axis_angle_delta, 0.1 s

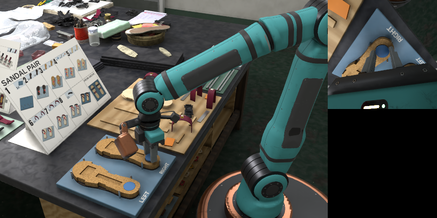R 405 240 59, 0 0 -100, -82 57 -1, 34. Camera -9 988 805, 36 -75 -55, -90 -43 -1

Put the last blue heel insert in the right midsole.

position: 0.1 0.0 -0.4; gripper: 3.0
